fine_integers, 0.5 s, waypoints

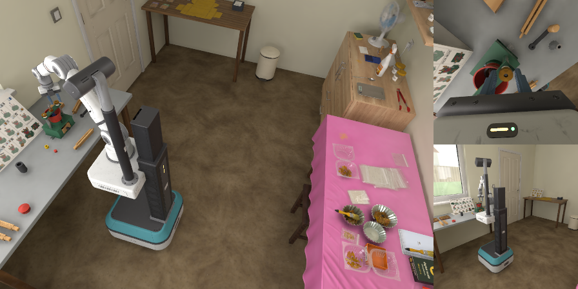R 607 -198 198, -1 0 -100, -68 -74 1, 37. Base. Camera -667 831 1441, 12 -63 -77, -96 -27 7
60716,-19836,19806,29216,-11415,-66,3693,0,0,0

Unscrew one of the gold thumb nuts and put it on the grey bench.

60655,-19828,19705,21669,-22708,-78,3693,-28,0,0
